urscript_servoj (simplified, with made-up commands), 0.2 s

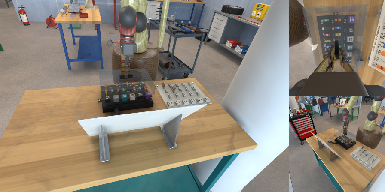R joints 13 -8 35 114 -1 38 -110, 425 -93 166, 1 -1 -100, 99 14 1, 13. Torso joints 272. Camera 1174 -132 606, -77 16 -61, 13 99 9
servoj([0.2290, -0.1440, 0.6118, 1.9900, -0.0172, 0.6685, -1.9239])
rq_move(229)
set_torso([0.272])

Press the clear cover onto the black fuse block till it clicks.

servoj([0.2254, -0.1449, 0.6107, 1.9913, -0.0080, 0.6723, -1.9278])
rq_move(255)
